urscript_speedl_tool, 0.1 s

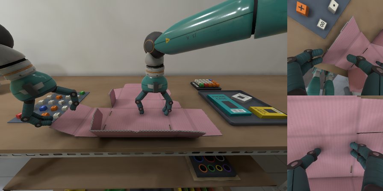R 39 253 351, 1 100 1, 100 -1 2, 76, tips 0 -46 145, 12 46 146, -12 48 146. L -266 223 285, 22 96 15, 79 -27 54, 56, tips 0 36 134, 12 -36 135, -12 -38 136. Base. Head 0 28. Camera 272, 0 47 88, 100 0 0

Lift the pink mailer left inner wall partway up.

speedl(in_tool([0.000, 0.000, 0.000, 0.00, 0.00, 0.00]), a=5) # right
rq_move(101) # right
set_thumb([0.000, 0.000, 0.000]) # right
set_index([0.000, 0.000, 0.000]) # right
set_middle([0.000, 0.000, 0.000]) # right
speedl(in_tool([-0.028, 0.057, -0.049, 0.00, 0.00, 0.00]), a=5) # left
rq_move(172) # left
set_thumb([0.000, 0.000, 0.000]) # left
set_index([0.000, 0.000, 0.000]) # left
set_middle([0.000, 0.000, 0.000]) # left
set_base([0.000, 0.000, 0.00])
set_head([0.00, 0.00])
